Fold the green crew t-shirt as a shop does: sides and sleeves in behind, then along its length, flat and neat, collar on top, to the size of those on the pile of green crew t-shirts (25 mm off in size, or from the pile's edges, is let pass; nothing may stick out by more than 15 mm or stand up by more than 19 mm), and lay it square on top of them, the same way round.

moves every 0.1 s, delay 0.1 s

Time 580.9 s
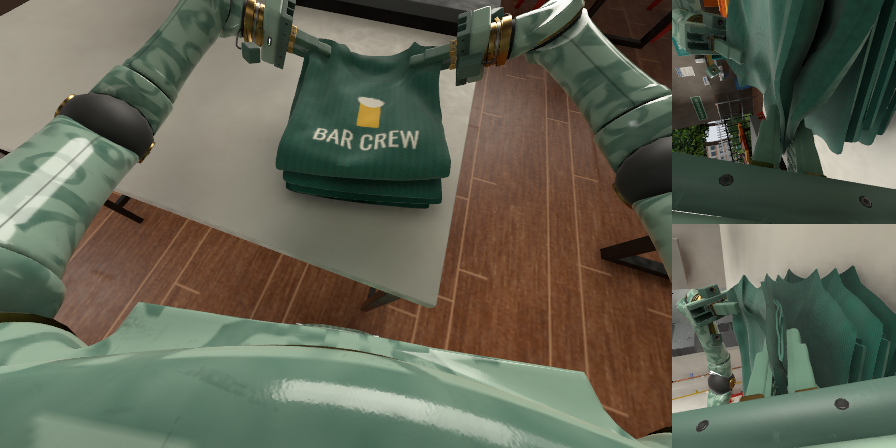C566 R538574372411539524543589513008e596553287 L497575378592539500462589525008e423559310 E508566

R499503497497502503500 L499503498496499498500
R500503497496503504500 L500503498495499497500
R500503496496503505500 L500503498494499497500
R500504496496503505500 L500503498494500497500
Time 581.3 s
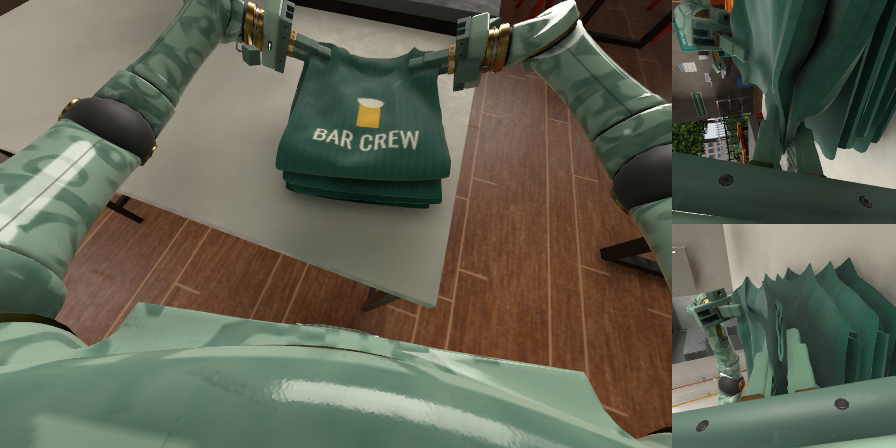C566 R538575371410535525538592508008e598555285 L497576377593536499465592519008e423560309 E508566

R500505496496503505500 L500503498495500497500
R499505495495503504500 L500503498495499497500
R499505496496502503500 L499503498495499497500
R498504496497502502500 L499502499496499498500
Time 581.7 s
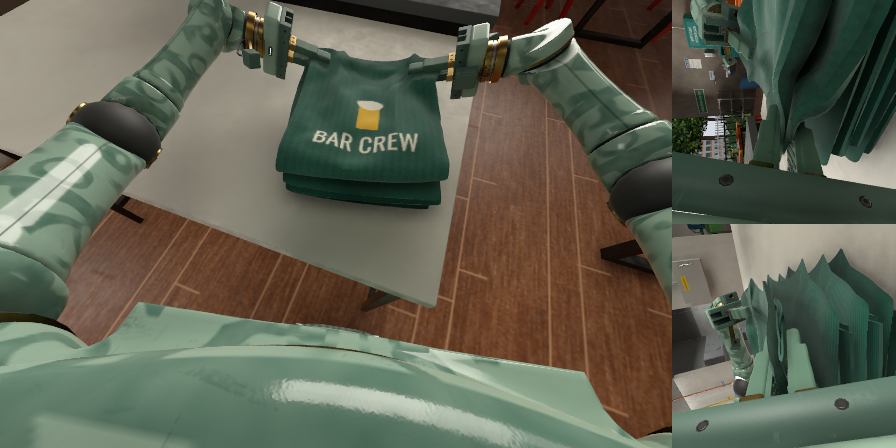C566 R538576370409530528532595501008e599559283 L497578377595531497470595511008e424561309 E508566

Le505504499
hold
hold
hold
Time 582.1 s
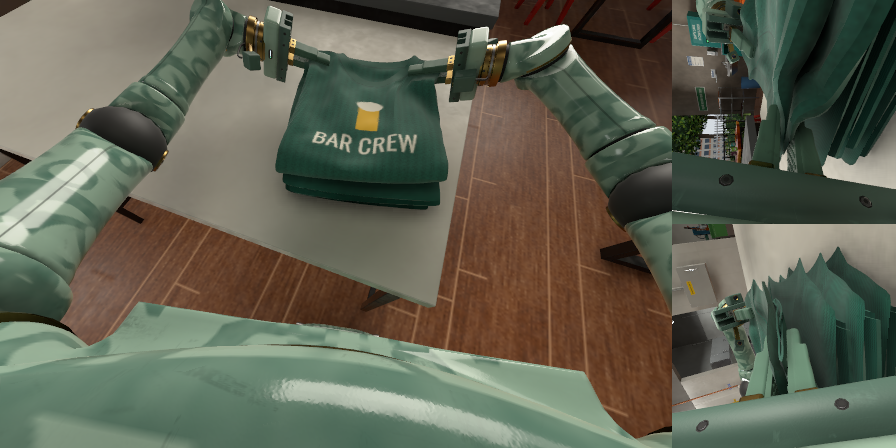C566 R538577370409530529531595500008e600559282 L497578377595531497470595510008e425563309 E508566

L500499499
R499503498499499500500
hold
hold
hold
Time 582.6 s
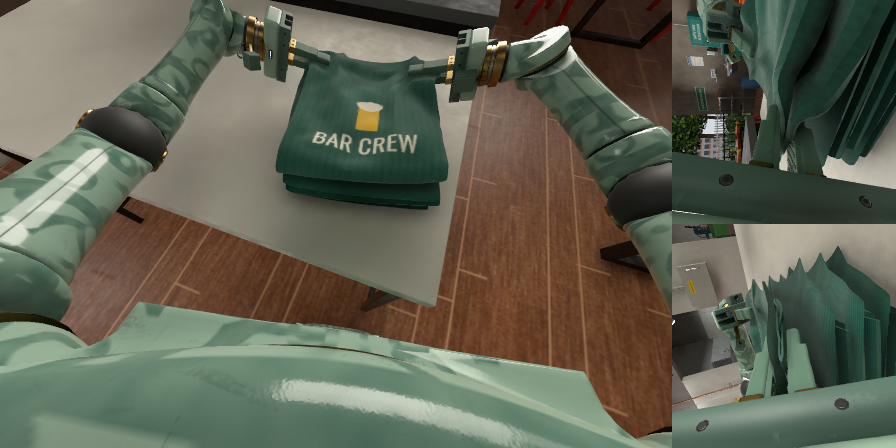C566 R538577370409529528530595500008e600560282 L497578377595531497470595510008e425563309 E508566

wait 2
R497499498499499499505 L501496499500500500510
R496496498499499499512 L503493499500500500511
R496494499 L503492499
R496494499500500499510 L502492499500501499510
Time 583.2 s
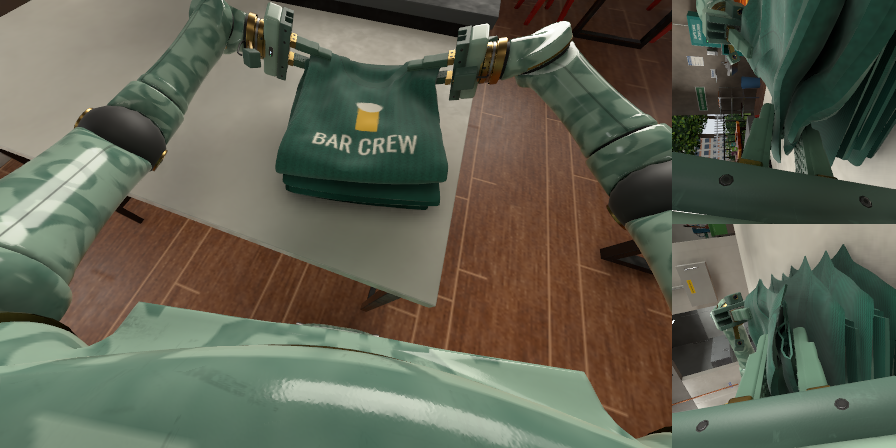C566 R537575370409530528531595500020e600559283 L498576376595531497470595510019e425562309 E508566

R497493499 L501492499
R498495499500499500509 L501494499500500500509
R498495499 L501495499
R499497499500500500507 L500496499500500500506
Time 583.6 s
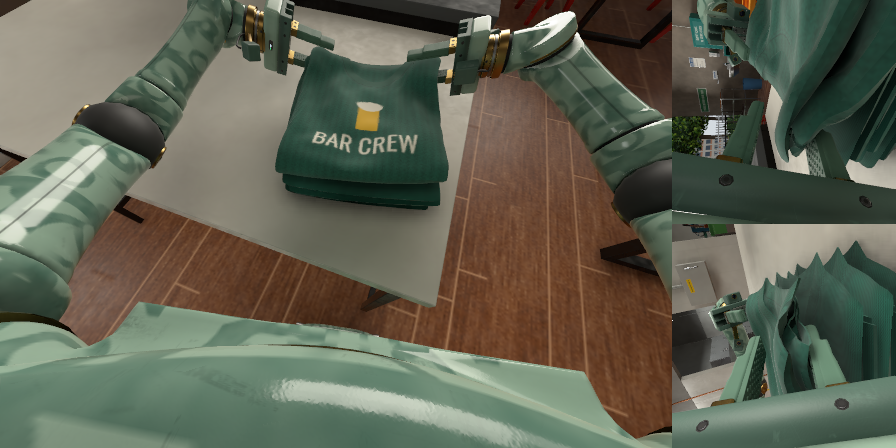C566 R536572370408530527531595500044e600558283 L498573376595530496470595510044e425561309 E508566

R499497499 L500496499500500500500
R501498499 L499497499
R502498498499500499500 L497498499500500501500
R505498497 L495498499
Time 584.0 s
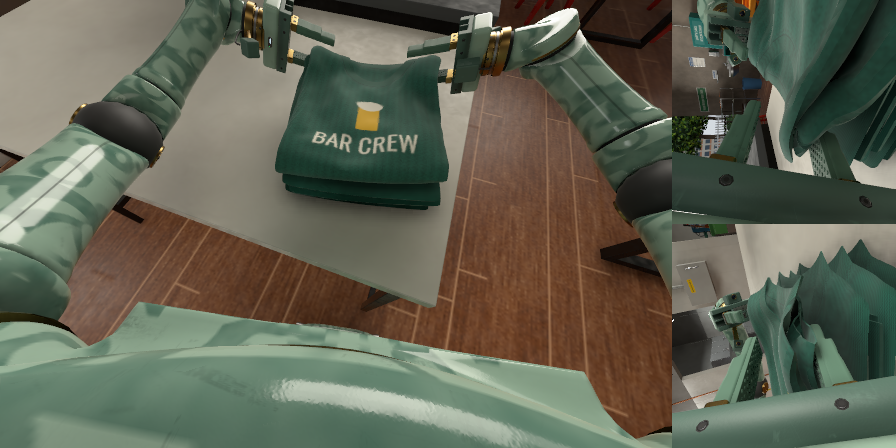C566 R537572369409530528531595500044e601557282 L498573376595531496470595510044e424561309 E508566

R507499496500500499500 L493498500500500501500
R509499496500500499503 L491499500500500501503
R511499497500500498500 L490499500500500501500
R511499496499500498504 L490498499500500501500
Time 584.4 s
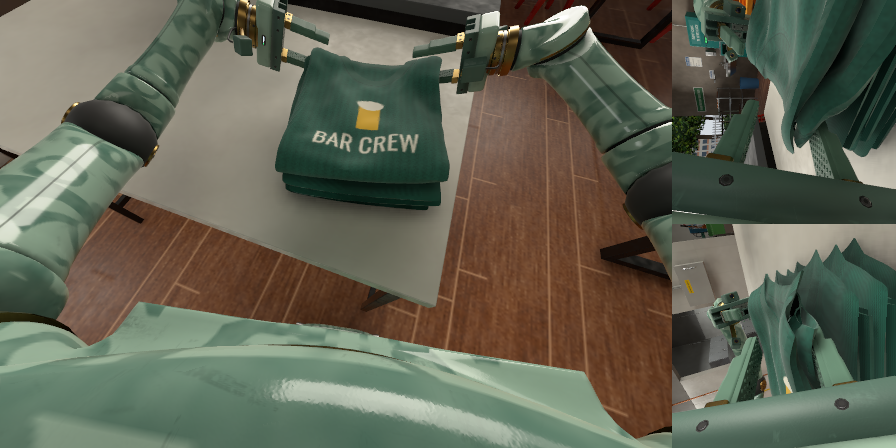C566 R540571368409532528533594499044e603556281 L494572376595532496468594510047e423560309 E508566

R510499496 L489498499501500502500
R510499496500500499500 L489499500
R510498496500500498500 L490499500500500501500
R511499496 L491498500
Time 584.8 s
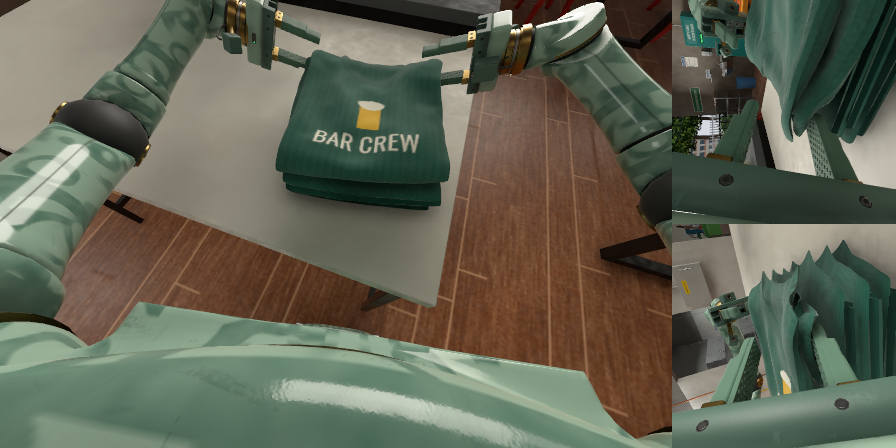C566 R544571367410534528535594499048e606555280 L490572376594534496466594511047e420560309 E508566

R511499496 L491498499500500501500
R511499496499500499500 L490498500500500502500
R510498496499499498500 L489499500
R511498496 L489499500500500501500
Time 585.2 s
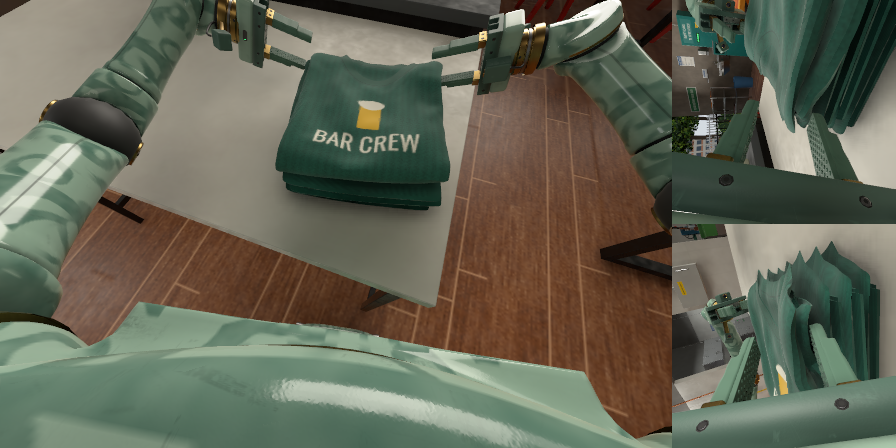C566 R549571365411536527537593498048e608554278 L485572377593536496465593511047e418559308 E508566

R511498496500500499500 L489499499500500501500
R512498495500500499500 L489498499500500502500
R512498495500500498500 L488497500
R511498496 L489498500500500501500
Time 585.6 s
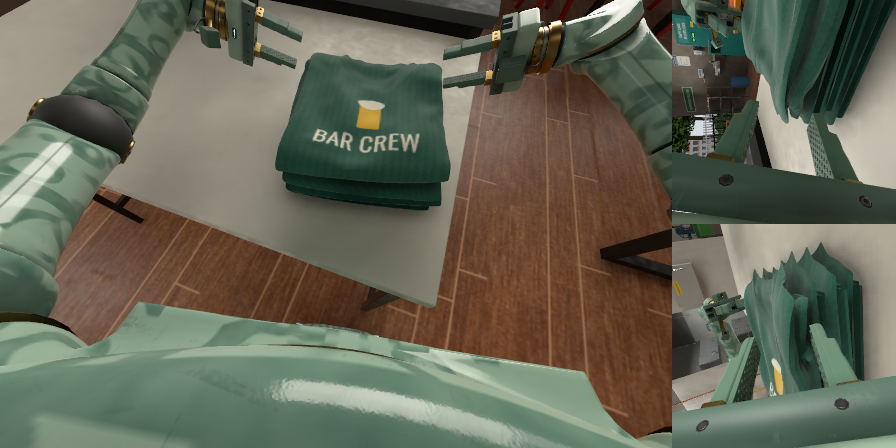C566 R554570364411538527538592498048e610553277 L480571377593538496463592511047e416558308 E508566

R507498497 L493499499
hold
hold
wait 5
R500496500500500501500 L500496500500500499500
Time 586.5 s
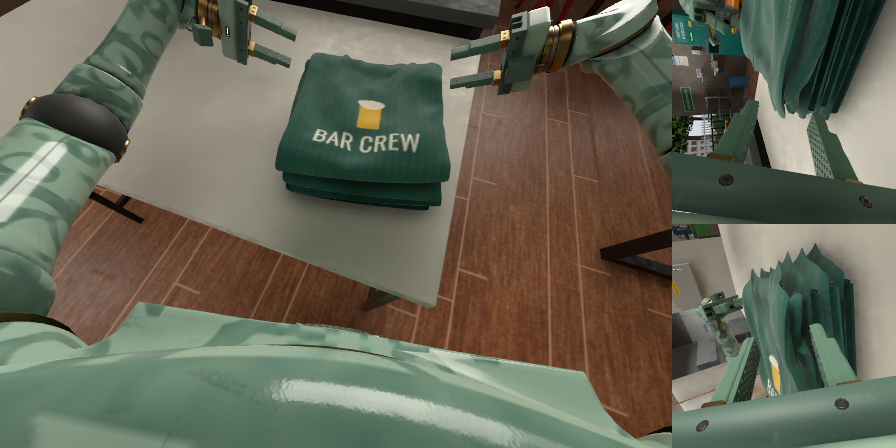C566 R556570363411538527539592498048e611553276 L479571377592538496462592510047e415557308 E508566

R500493500500500503500 L499492499500499498500
R500490500500499504500 L499489499499499497500
R500489499500499504500 L499489499499499496500
R500487500500499505500 L500488499499499495500e501505499
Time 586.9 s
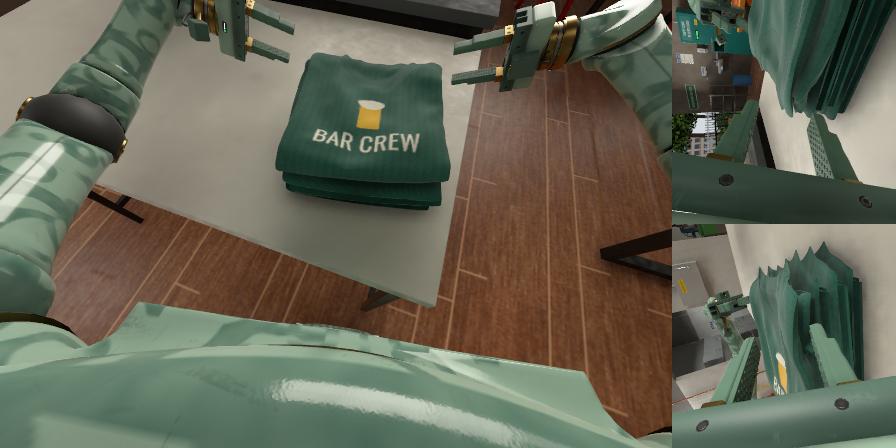C566 R556566364409534526534594498048e611552276 L479567377594534497466594509047e414557308 E508566

R500488499500500505500 L499488498498499494500e501507498
R499488499500499506500 L500488499498499494500e501505498
R499488499500499506500 L500487499498498494500
R497489500500499506500 L503489498498498494500
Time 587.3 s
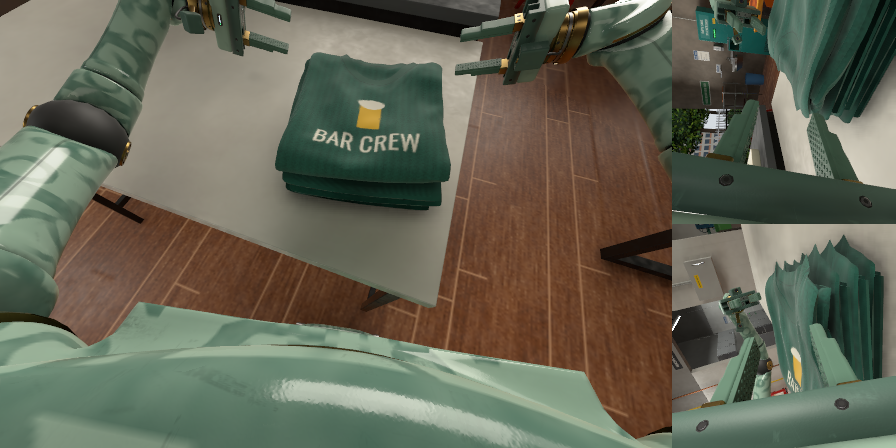C566 R555561363406525525525597498048e610552277 L479562376597525499475597505047e414559307 E508566

R492490500500500506500 L507490498499499494500
R484491501500500506500 L516490496499500494500e510510500
R477491502500500506500 L522491495498500494500e513512499
R474494502500500506500 L525494494498500495500
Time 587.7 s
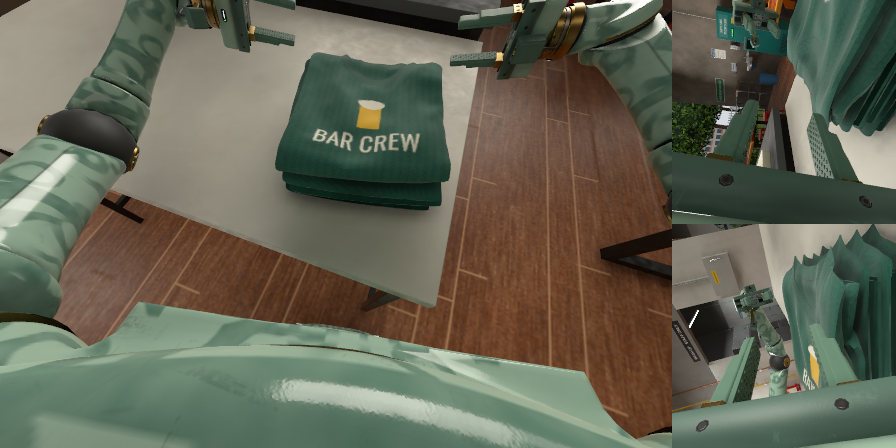C566 R549558364405518524518598498048e608554278 L485559375598518499482598503047e417563306 E508566

R474497501500501505500 L524496495499500495500
R476500501500501504500 L523500495499500496500
R479502501501500503500 L520503496500500497500
R485505501501500502500 L514505497500500498500
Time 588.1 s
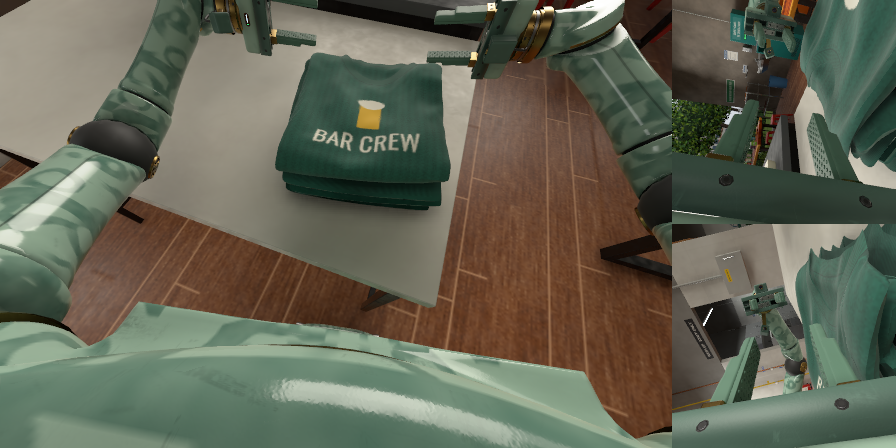C566 R539558365404512525512599498048e604558280 L494558374599512499488599502047e421567306 E508566

R492506500 L507506498500500498500
R497507499500500501500 L502506499
R499508499 L500508499
R500509500 L500509499
